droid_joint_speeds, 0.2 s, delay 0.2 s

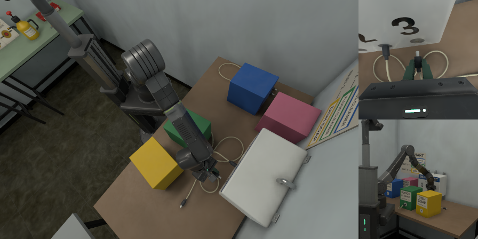R joints 46 49 76 31 34 -37, 501 -450 116, 48 -10 -87, -49 -86 -17, 16. Torso joints 488. Base. Camera 486 -545 946, -21 39 -90, 97 15 -17

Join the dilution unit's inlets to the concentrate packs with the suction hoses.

[-0.02, 0.06, -0.13, -0.06, 0.05, 0.08, 1.00, 0.000, 0.000, 0.000, 0.00]
